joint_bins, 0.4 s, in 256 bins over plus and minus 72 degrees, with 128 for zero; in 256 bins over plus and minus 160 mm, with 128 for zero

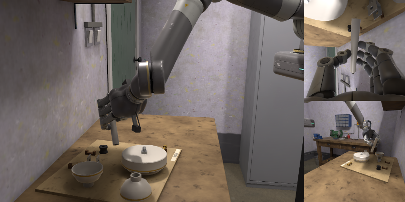R joints 3 67 27 80 114 -88 -98, 755 -52 181, 29 -75 -59, 95 27 12, 15, tips 0 -20 175, 30 18 177, 0 17 177, -30 17 178. Torso joints 925. Camera 856 937 482, -22 -94 -24, -97 23 1

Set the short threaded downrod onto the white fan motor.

109 125 108 165 98 108 167 1 128 128 128 128 128 128 128 128 128 128 128 128 128
